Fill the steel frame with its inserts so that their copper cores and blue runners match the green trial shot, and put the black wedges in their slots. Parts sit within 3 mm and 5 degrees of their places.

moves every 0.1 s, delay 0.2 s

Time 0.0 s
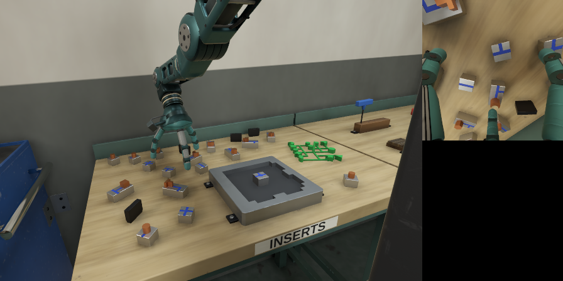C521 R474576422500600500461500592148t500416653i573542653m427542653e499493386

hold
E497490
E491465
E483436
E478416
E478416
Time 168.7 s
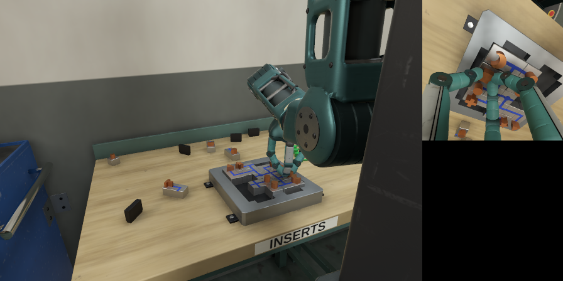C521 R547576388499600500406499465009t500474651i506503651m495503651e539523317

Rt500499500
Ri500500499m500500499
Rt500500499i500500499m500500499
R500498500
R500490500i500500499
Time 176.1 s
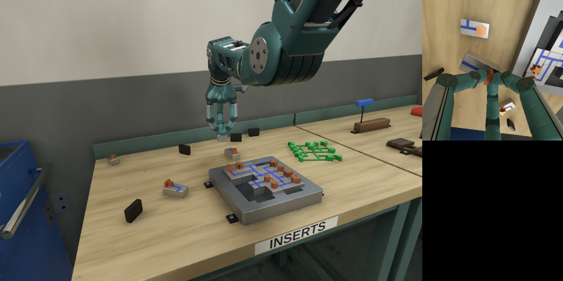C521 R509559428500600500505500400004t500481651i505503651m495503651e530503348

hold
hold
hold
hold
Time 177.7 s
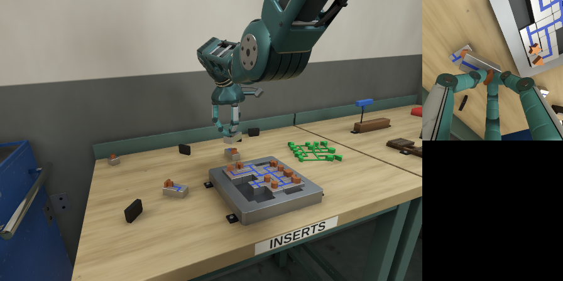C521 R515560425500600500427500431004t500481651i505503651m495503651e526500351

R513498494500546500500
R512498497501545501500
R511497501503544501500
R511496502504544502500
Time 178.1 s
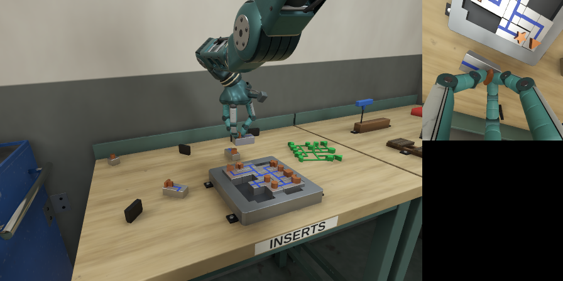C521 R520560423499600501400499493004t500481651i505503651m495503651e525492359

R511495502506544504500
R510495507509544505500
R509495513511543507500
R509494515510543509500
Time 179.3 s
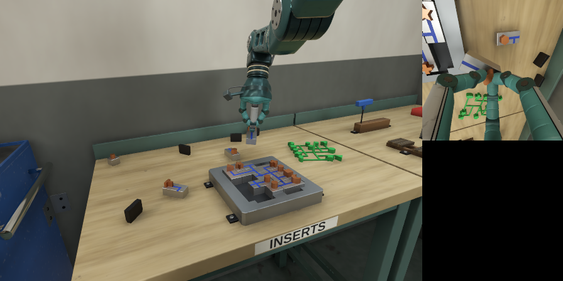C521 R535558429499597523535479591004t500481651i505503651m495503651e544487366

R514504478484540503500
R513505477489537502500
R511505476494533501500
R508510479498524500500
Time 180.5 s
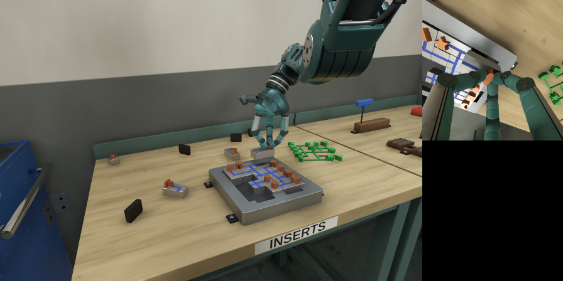C521 R543566412500600500594500535004t500481651i505503651m495503651e553502353

R503508501
R502507500
R501506500
R500505499
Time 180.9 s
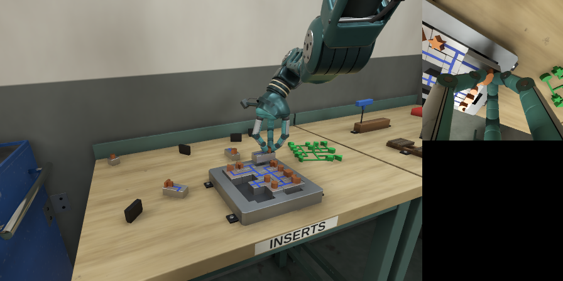C521 R544569413500600499594500535004t500481651i505503651m495503651e553500354

R499504498
R498503497
R498502497500500500500
R499502499
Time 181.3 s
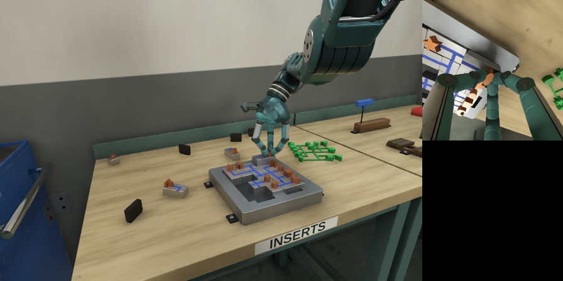C521 R544572412500600499594500535004t500481651i505503651m495503651e553500354

R500502499
R500502499
R500504499
R500505500
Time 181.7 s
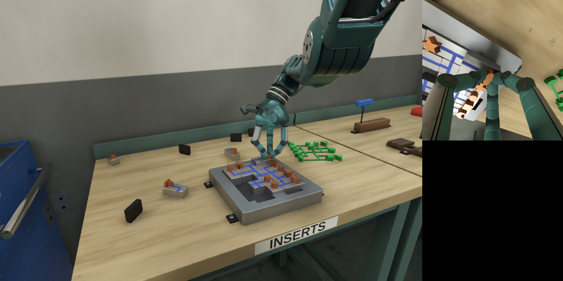C521 R544573412500600500594500535004t500481651i505503651m495503651e553501354

R500505500500500500500
R500504500
R500502500
hold
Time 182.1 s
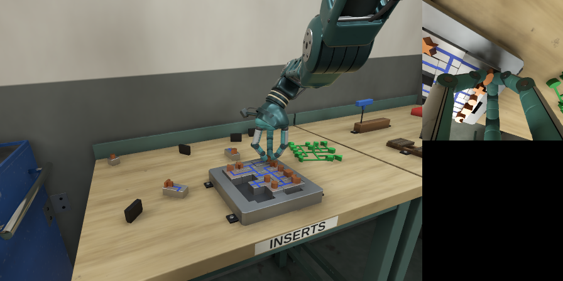C521 R544576412500600500594500535004t500481651i505503651m495503651e553500355

hold
R500500500t500525486i471483474m529483474
Rt500505498i494497497m506497497
Rt500499500i501500500m499500500
Rt500499500i501501500
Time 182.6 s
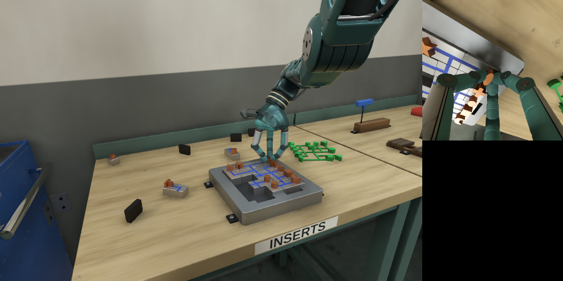C521 R544576412500600500594500535005t500481651i506503651m495503651e553499355

Rt500499499i501501499m499501499
hold
Rt500500499
hold
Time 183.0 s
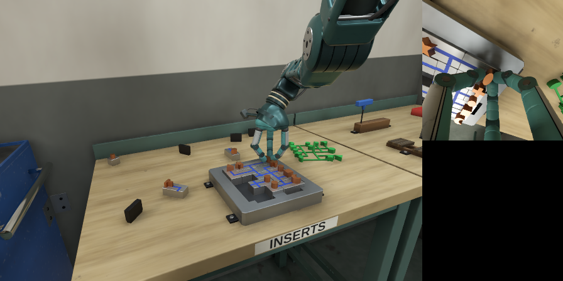C521 R544576412500600500594500535011t500478651i508505651m492504651e553499355

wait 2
R500490500
R499480500
R496479501500496500500
R490483503500489500500t500500501i507504501m492504501
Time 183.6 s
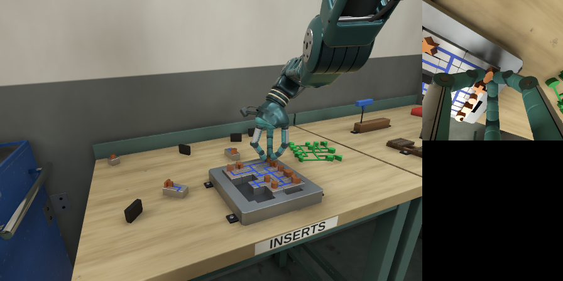C521 R544572412500600500594500535011t500478651i508505651m492505651e553501354

R479490508501477500500t500502502i507504502
R467496510502465500500
R460497508504459499500t500504501i503502501
R457497504507457499500t500503498i497498498m503498498
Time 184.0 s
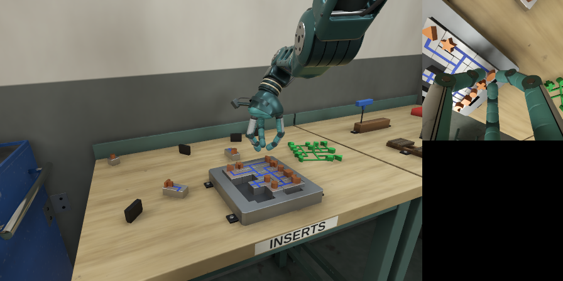C521 R535568415500600502577499563019t500479653i514508652m486508652e548494361

R455497500508456499500t500502500i501500500m500500501
R454496498508456499500m499500501
R454496497508456499500t500500501
R454497495508456498500
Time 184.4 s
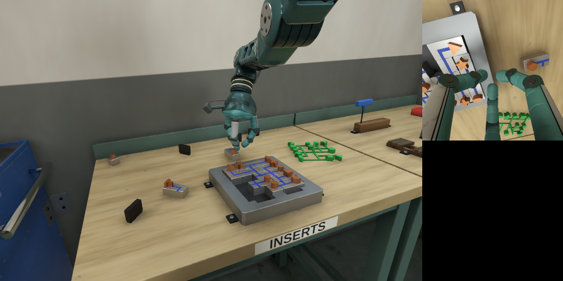C521 R516566416498599512522489597018t500482652i514508652m485508652e533488364

R455499489506456496500
R456500483504456495500
R457500479503456494500
R459500476502456494500
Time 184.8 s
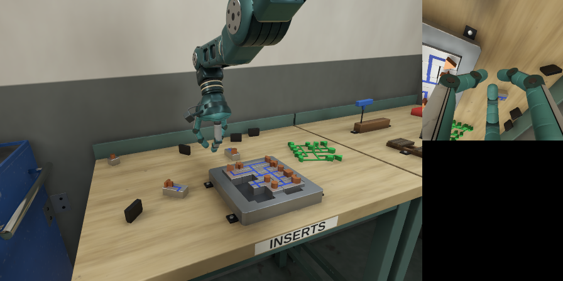C521 R496565413492598518457481588019t500482653i515509652m485509653e518488360

R463500472499456493500
R467502469497456492500
R468503469496456493500
R468503470496457493500
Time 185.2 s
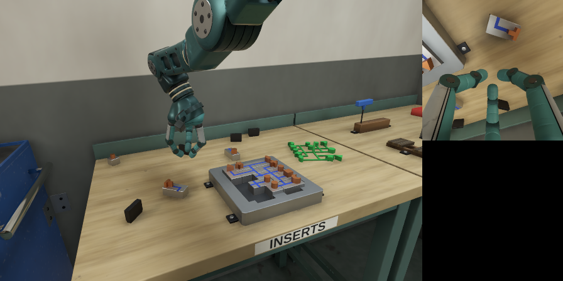C521 R479566401493599512410488541019t500482653i515509652m485509653e506489351

R468502470496456493500
R467502472496456494500
R467502474497456496500
R466500475498456498500
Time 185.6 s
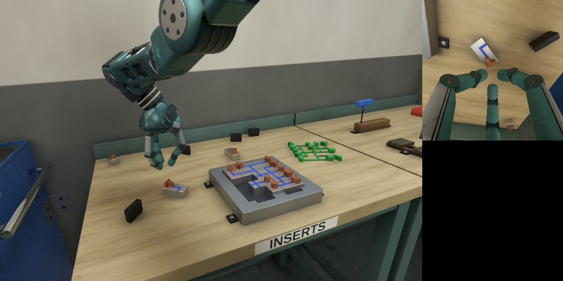C521 R465567388498600502403499477019t500482653i515509652m485509653e496490341

R466500476499456500500
R466500476500455501500
R467500476500455500500
R468500476500456500500
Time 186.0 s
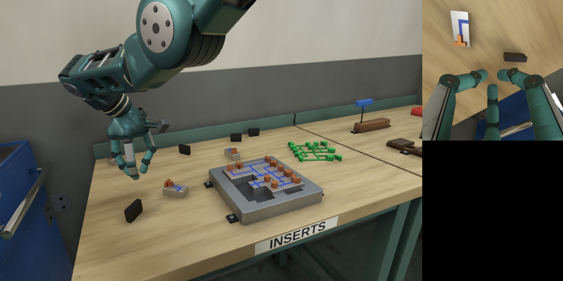C521 R449567378500600499439499421019t500482653i515509652m485509653e493496330

R472500476500457501500
R477500476500460501500
R484500481500470501500
R491500488500481501500
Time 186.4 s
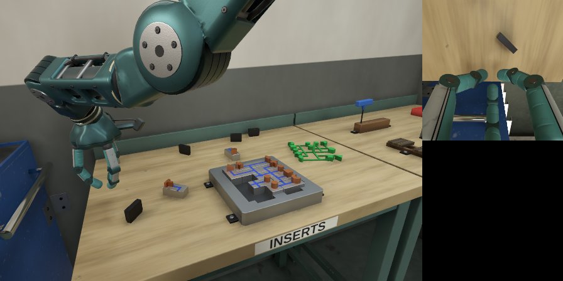C521 R436567367500600500499500400019t500482653i515509652m485509653e495501321

R496500494500491501500
hold
hold
hold
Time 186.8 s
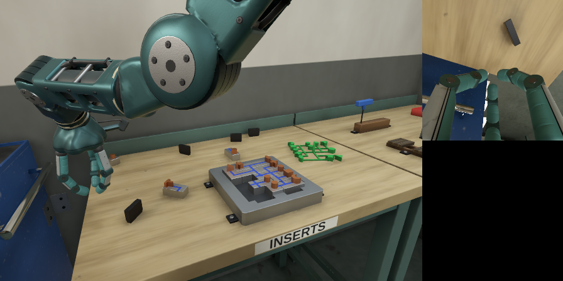C521 R434567364500600500517500401019t500482653i515509652m485509653e497503319

B503500500
B510500500
B521500500
B533500499
B543500499
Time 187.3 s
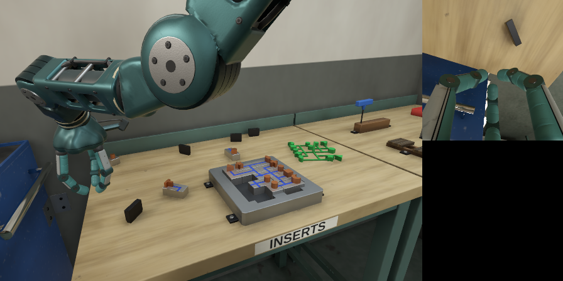C521 R433566366499600500517500401019t500482653i515509652m485509653e496503324

B552500499
B558500499
B563500498
B565500498
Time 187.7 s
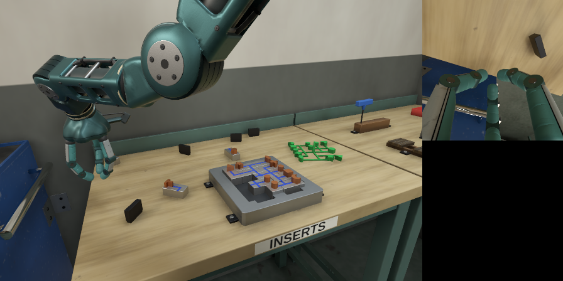C521 R428567386499600500516500401019t500482653i515509652m485509653e490503344

B566500499
B564500499
B561500499
B555500499
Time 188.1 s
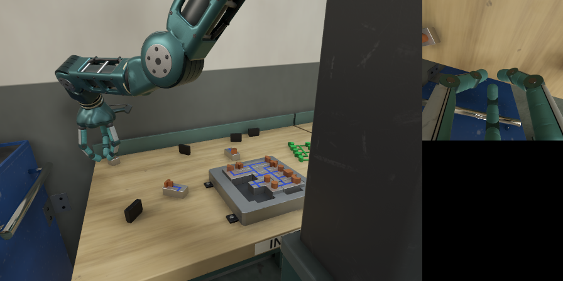C521 R421567414499600500516500401019t500482653i515509652m485509653e482503372

B548500499
B539500499
B529500499
B519500499
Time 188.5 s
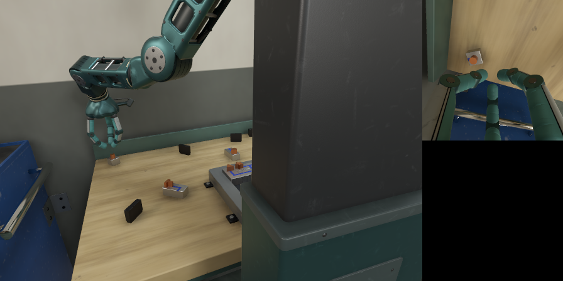C521 R414567437500600499516500401019t500482653i515509652m485509653e477503393

hold
hold
hold
hold
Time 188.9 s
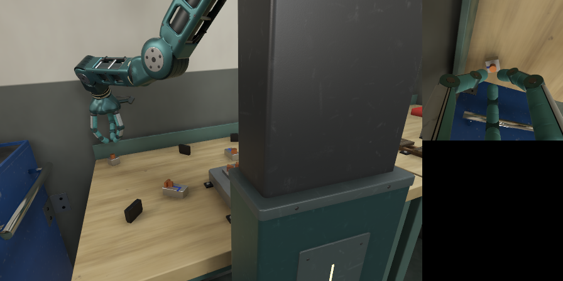C521 R413567444500600499515500401019t500482653i515509652m485509653e476503398

hold
hold
R499501502
R498500500500499500500
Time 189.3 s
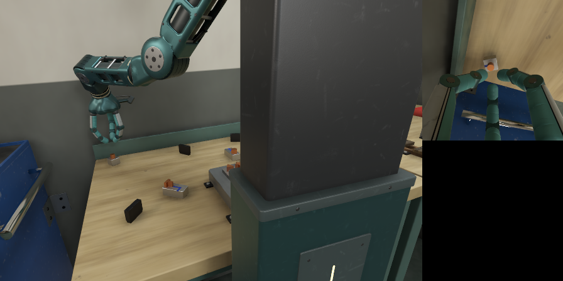C521 R413567443499600500515500401019t500482653i515509652m485509653e476503398

R498502499
R498505499500499499500
R499507500500499499500
R499507501
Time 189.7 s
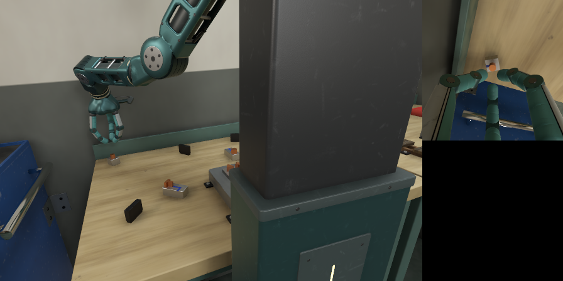C521 R412568443500600500516500401019t500482653i515509652m485509653e474502398

R500506501
R500503500
R500501500
hold
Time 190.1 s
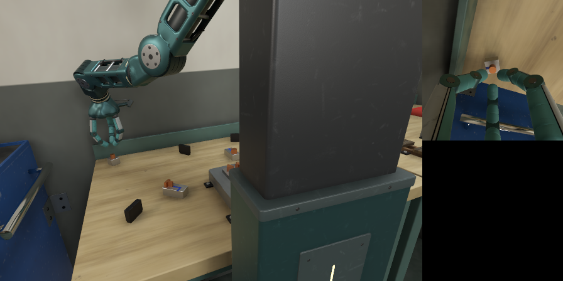C521 R412571444500600500517500401019t500482653i515509652m485509653e474502399

hold
R500507499
R499514498
R498517498
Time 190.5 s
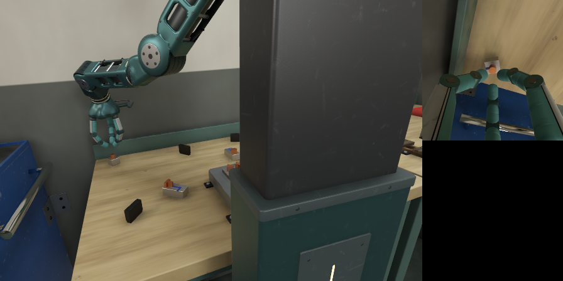C521 R412571444500600500517500401019t500482653i515509652m485509653e474501399

R497516498
R498514499
R500511499
R500507500
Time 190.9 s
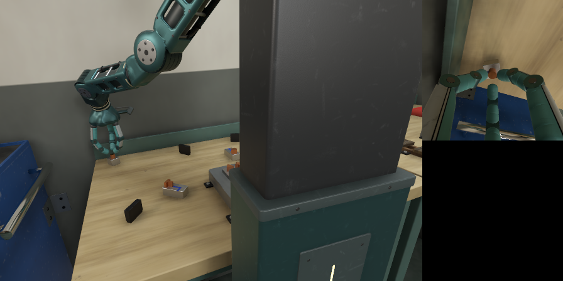C521 R411578443501600500517500401019t500482653i515509652m485509653e470498400

R500505500
hold
R500501500
hold
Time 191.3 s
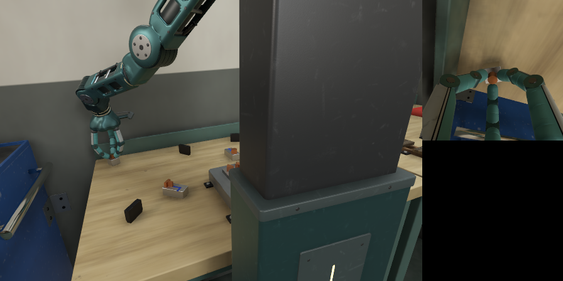C521 R411581443500600500517500401019t500482653i515509652m485509653e469496400

Rt500506500i496498500m505497500
hold
Rt500506500i496497500
Rt500502499i498499499m502499499
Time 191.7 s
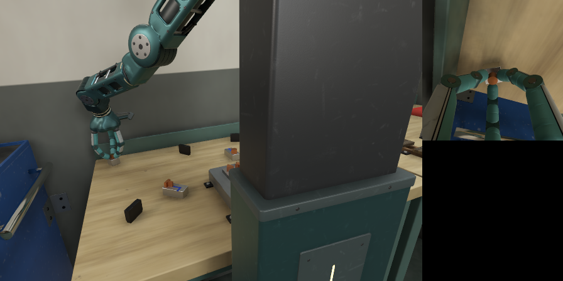C521 R411581443500600500517500401014t500485653i514508653m487507653e469496400

Rt500510495i488493493m511493493
Rt500517490i479488486m521488486
Rt500523486i473485480m527485480
Rt500522487i474485481m526485481
R500491500
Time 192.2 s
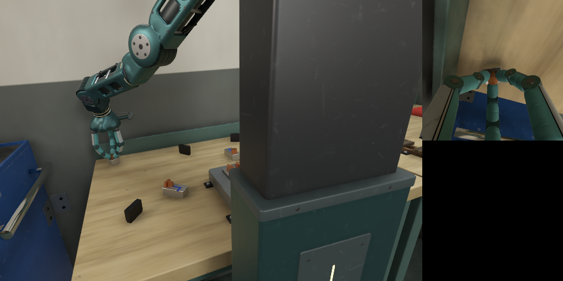C521 R411582443500600500517500401010t500487652i512507652m489507652e469496400

R500478500t500521488
R500469500
R501466500
R501466500
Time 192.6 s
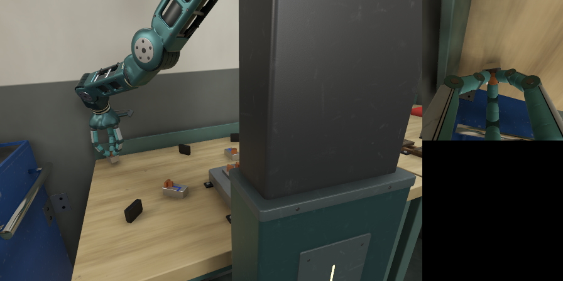C521 R411576443500600500517500401010t500487652i512507652m489506652e472501399

R500466500500500500500
R499474500
R500488500
R500497500
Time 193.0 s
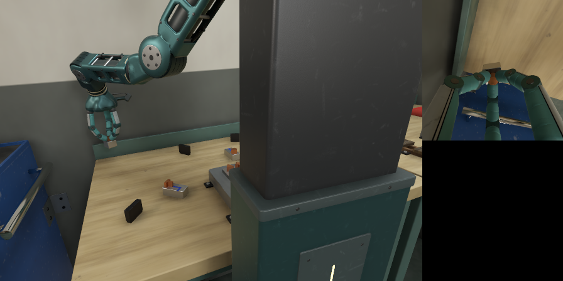C521 R411561443500600500517500401010t500487652i512507652m489506652e474502398

hold
hold
B497500500
B489500500
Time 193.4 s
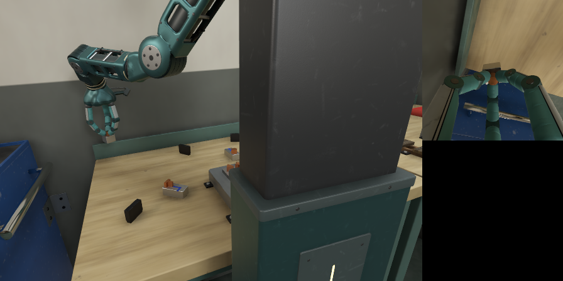C521 R411560443500600500517500401010t500487652i512507652m489506652e474502398

B477500500
B464500500
B454500500
B446500500
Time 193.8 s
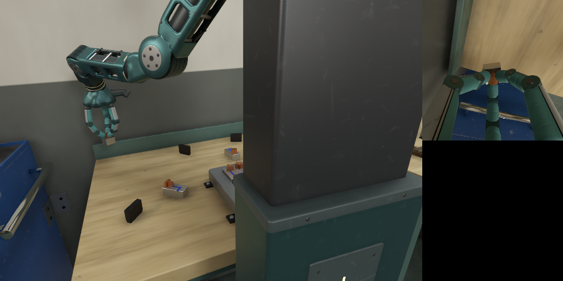C521 R413561435500600499517499401010t500487652i512507652m489506652e477502389

B440500500
B437500500
B436500500
B438500500
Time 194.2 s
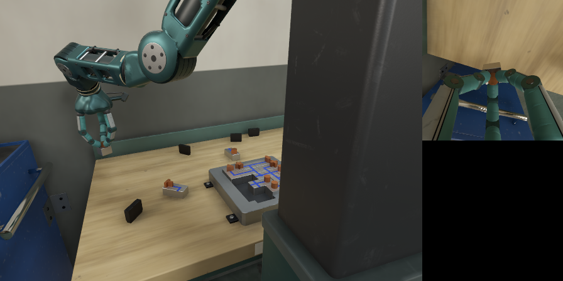C521 R420560409500600500517500401010t500487652i512507652m489506652e483502364

B442500500
B449500500
B457500500
B467500500
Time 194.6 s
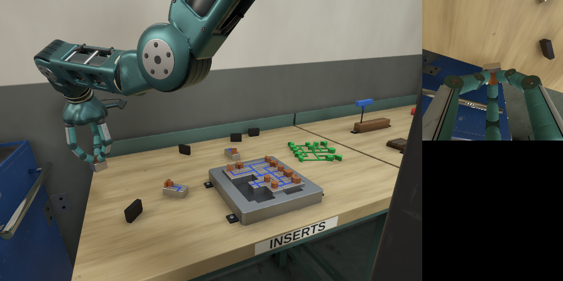C521 R427560384500600500517500401010t500487652i512507652m489506652e490502340

B479500500
B491500500
hold
hold
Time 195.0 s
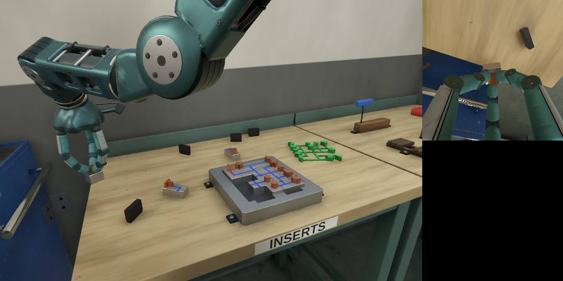C521 R430560374500600500517500401010t500487652i512507652m489506652e493502330

hold
hold
hold
hold
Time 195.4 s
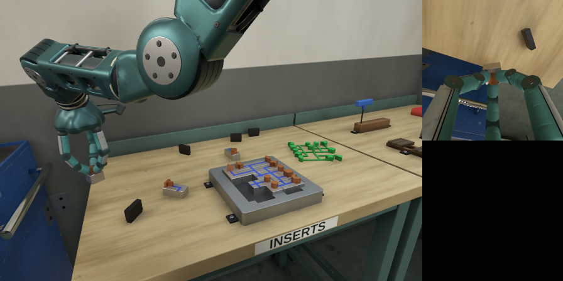C521 R429560375500600500517500401010t500487652i512507652m489506652e493502330

hold
hold
R509500503
R520499505500501500500
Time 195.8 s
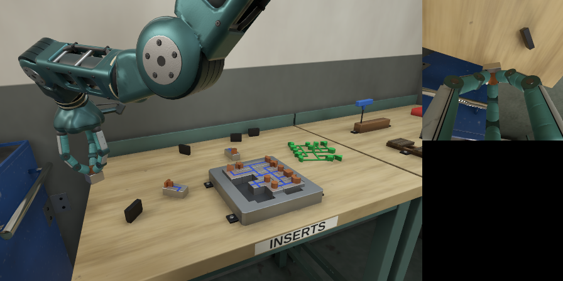C521 R430560375500600500517500401010t500487652i512507652m489506652e493502330

R537499507500503500500
R551499510500504500500
R561500510500504500500
R564499510500505500500
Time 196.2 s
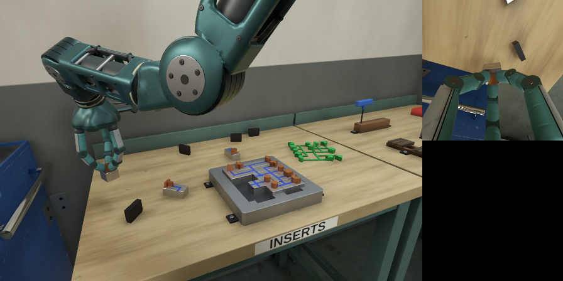C521 R444560378500600500513500401010t500487652i512507652m489506652e504510328

R565499508500506500500
R564499505500507499500
R564499503500507499500
R565499501500508500500
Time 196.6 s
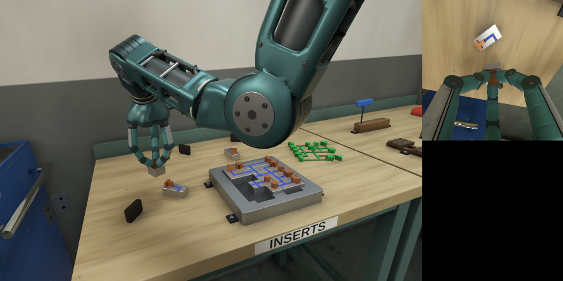C521 R473560380500600500505500400010t500487652i512507652m489506652e524519323

R565500499500510500500
R565500498500511499500
R564499496500511499500
R563500494500513499500
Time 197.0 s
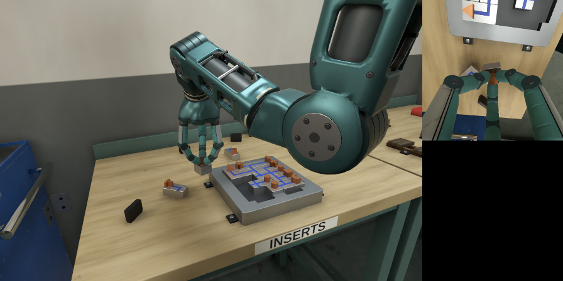C521 R501560379499600500491500400010t500487652i512507652m489506652e539523312

R560503492500514499500
R553506491500513499500
R535511494500509499500
R516515498
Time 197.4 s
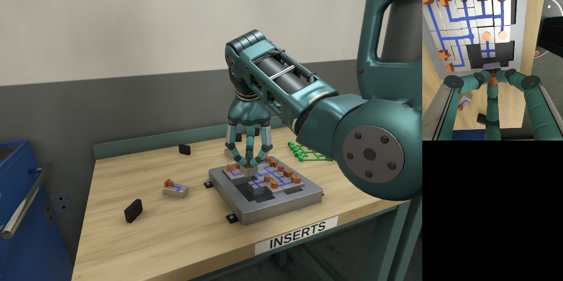C521 R527561375499600500471499404010t500487652i512507652m489506652e547523300

R504511500500501499500
hold
hold
hold
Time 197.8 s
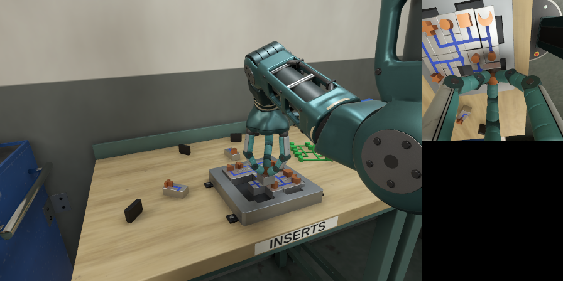C521 R531565374500600500468500405010t500487652i512507652m489506652e547523297

R497499496501500500500
R495500493
R496501495
R498501499
